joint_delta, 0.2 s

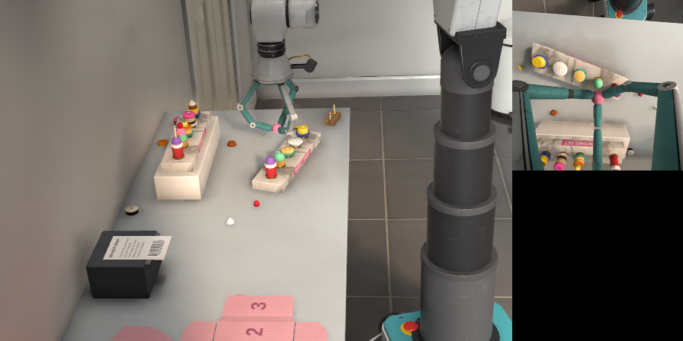R joints 42 63 -83 134 48 -79 25, 345 -230 92, 0 0 -100, 66 75 0, 18, tips 0 -15 167, 14 7 167, -14 8 167. Torso joints 491. Base. Camera 589 1445 964, -10 -87 -49, -99 15 -8

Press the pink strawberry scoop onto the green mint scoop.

R496499498495495506499485t500502499i496498498m503498498 B500500500
